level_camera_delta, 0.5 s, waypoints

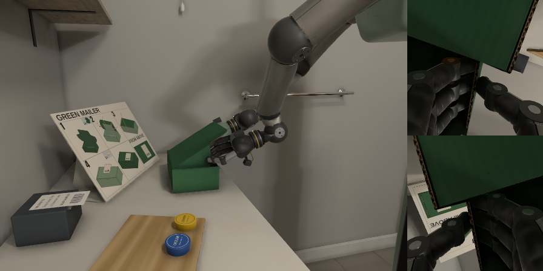R -32 249 971, -90 39 -19, 11 -23 -97, 0, tips 0 -9 144, 23 3 146, 0 5 146, -23 8 146. L 15 247 782, -94 34 -8, 18 27 -95, 0, tips 0 8 143, 23 -6 146, 0 -7 146, -23 -8 146. Base. Camera 355, 0 22 98, 100 2 0

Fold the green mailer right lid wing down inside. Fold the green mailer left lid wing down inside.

R499501499500500500500t500521489i500490495m500485492r500487494 L498500499500500500500t500481490i500509496m500513494r500514493 B500500500
